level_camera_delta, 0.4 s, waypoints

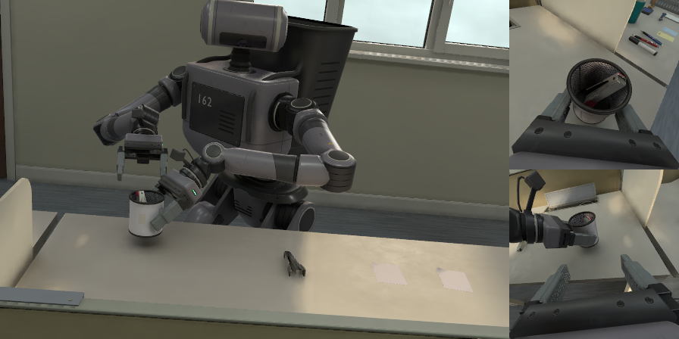R -231 506 1344, 13 47 -87, -99 1 -14, 94. L -185 546 1188, -64 58 -50, -61 1 79, 74. Camera 612, 3 33 95, 99 -10 0

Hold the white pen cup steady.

R500500500500500500500 L590491385499464500491
